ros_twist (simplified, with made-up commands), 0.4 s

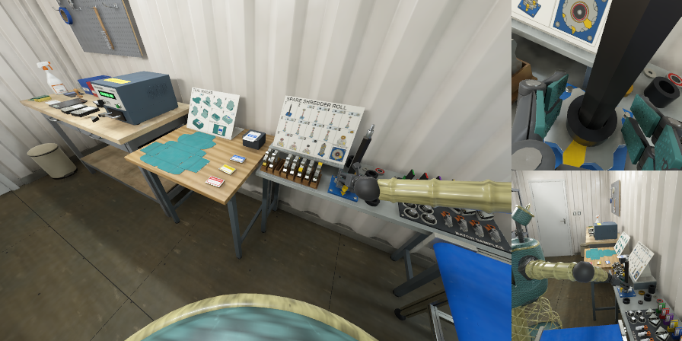R 803 -384 46, 85 -15 -51, -17 -99 0, 76. Base. Camera 136 8 615, 76 8 -65, 11 -99 0

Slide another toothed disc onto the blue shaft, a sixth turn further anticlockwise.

twist: {linear: {x: -0.121, y: 0.116, z: 0.093}, angular: {x: 0.00, y: 0.04, z: -0.04}}
gripper: {position: 0.063}
cmd_vel: {linear: {x: 0.000, y: 0.000}, angular: {z: 0.000}}
